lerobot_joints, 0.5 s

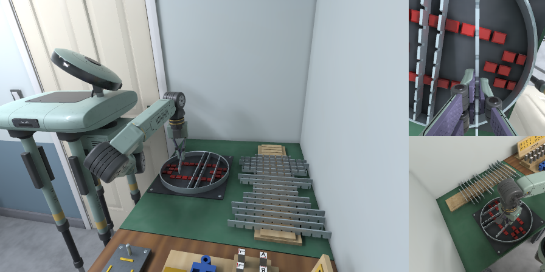R joints 70 116 -44 133 -40 100 -26, 448 53 960, 1 -1 -100, -97 -25 0, 4. Torso joints 518. Base. Camera 801 -771 1444, -26 87 -41, 97 25 -7
{"j1.pos": 69.6, "j2.pos": 116.1, "j3.pos": -44.4, "j4.pos": 132.8, "j5.pos": -40.1, "j6.pos": 100.4, "j7.pos": -25.5, "grip.pos": 3, "t1.pos": 518.0, "forward.pos": 0.0, "left.pos": 0.0, "turn_left.pos": 0.0}

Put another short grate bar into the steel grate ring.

{"j1.pos": 74.4, "j2.pos": 113.9, "j3.pos": -39.5, "j4.pos": 137.9, "j5.pos": -35.8, "j6.pos": 100.5, "j7.pos": -11.0, "grip.pos": 0, "t1.pos": 519.5, "forward.pos": 0.0, "left.pos": 0.0, "turn_left.pos": 0.0}
